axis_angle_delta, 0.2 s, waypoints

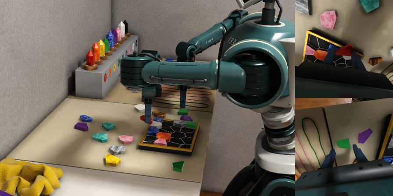R 318 -293 50, 0 0 -100, -21 98 0, 55. L 398 -61 70, -1 0 -100, 27 -96 0, 49. Base. Camera 17 1420 715, 24 -91 -35, -96 -26 3

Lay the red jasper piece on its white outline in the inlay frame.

right position: 0.0 0.0 0.0
left position: -4.3 -1.2 -0.1; rotation: 0.06 0.03 1.00 7.0; gripper: 4.3
